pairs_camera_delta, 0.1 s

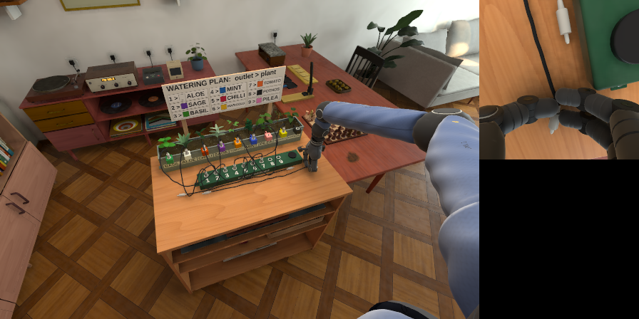R 381 38 1195, 4 67 74, -1 -74 68, 0, tips 0 -12 158, 15 5 159, -15 10 160. Base. Camera 920, 0 -68 -73

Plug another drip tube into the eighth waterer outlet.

position x=+3 y=+9 z=-17 rotation rx=+1.2 ry=-0.9 rz=+0.5 thumb thumb_x=+0 thumb_y=+13 thumb_z=-8 index index_x=+0 index_y=-10 index_z=-6 middle middle_x=+0 middle_y=-13 middle_z=-7 | base forward=+0 left=+0 turn_left=+0.0
